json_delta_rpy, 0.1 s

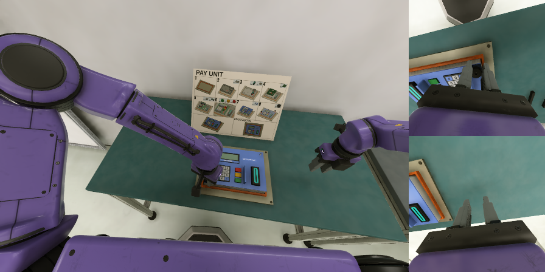R 379 -400 116, 0 0 -100, -10 -100 0, 30. L 333 6 65, 0 0 -100, 47 88 0, 24. Base. Camera 123 3 634, 59 3 -81, 5 -100 0

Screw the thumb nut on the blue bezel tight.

{"left": {"position": {"x": 1.6, "y": 0.5, "z": 0.0}, "rotation": {"roll": -0.4, "pitch": 0.0, "yaw": -9.1}, "grip": 0.00}}
